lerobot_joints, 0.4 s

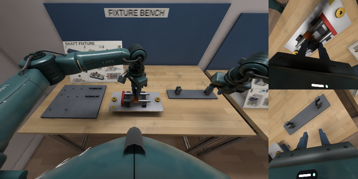R joints 70 83 -68 122 -112 83 63, 431 -398 152, 37 -17 -91, -40 -92 1, 38. L joints 88 12 -89 87 -92 91 -163, 454 -9 121, 0 0 -100, 85 53 0, 35. Torso joints 426. Base. Head 0 46. Camera 110 0 491, 70 0 -72, 0 -100 0
{"right_j1.pos": 70.4, "right_j2.pos": 82.7, "right_j3.pos": -68.0, "right_j4.pos": 121.8, "right_j5.pos": -112.4, "right_j6.pos": 82.5, "right_j7.pos": 62.8, "right_grip.pos": 35, "left_j1.pos": 87.8, "left_j2.pos": 12.2, "left_j3.pos": -88.7, "left_j4.pos": 87.2, "left_j5.pos": -92.1, "left_j6.pos": 90.8, "left_j7.pos": -162.9, "left_grip.pos": 32, "t1.pos": 425.9, "forward.pos": 0.0, "left.pos": 0.0, "turn_left.pos": 0.0, "pan.pos": 0.0, "tilt.pos": 45.7}

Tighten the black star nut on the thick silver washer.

{"right_j1.pos": 70.4, "right_j2.pos": 82.7, "right_j3.pos": -68.0, "right_j4.pos": 121.8, "right_j5.pos": -112.4, "right_j6.pos": 82.5, "right_j7.pos": 62.8, "right_grip.pos": 35, "left_j1.pos": 87.7, "left_j2.pos": 11.9, "left_j3.pos": -88.6, "left_j4.pos": 86.8, "left_j5.pos": -92.3, "left_j6.pos": 90.9, "left_j7.pos": -152.5, "left_grip.pos": 44, "t1.pos": 425.9, "forward.pos": 0.0, "left.pos": 0.0, "turn_left.pos": 0.0, "pan.pos": 0.1, "tilt.pos": 45.7}
